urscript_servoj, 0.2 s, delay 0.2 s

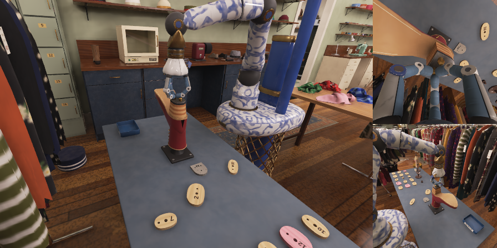R joints -51 32 -60 92 29 72 -103, 521 75 1026, 1 0 -100, 0 100 0, 7, tips 0 -13 132, 8 5 132, -10 6 132. Torso joints 507. Base. Camera 803 688 1257, -43 -78 -46, -88 46 4
servoj([-0.8983, 0.5589, -1.0458, 1.6096, 0.5045, 1.2613, -1.8061])
rq_move(243)
set_thumb([0.000, -0.013, 0.132])
set_index([0.008, 0.005, 0.132])
set_middle([-0.010, 0.006, 0.132])
set_torso([0.507])
set_base([0.000, 0.000, 0.0000])

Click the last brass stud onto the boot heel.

servoj([-0.8979, 0.5551, -1.0470, 1.6039, 0.5014, 1.2702, -1.8040])
rq_move(255)
set_thumb([0.000, -0.009, 0.130])
set_index([0.003, 0.001, 0.129])
set_middle([-0.005, 0.002, 0.129])
set_torso([0.508])
set_base([0.000, 0.000, 0.0002])
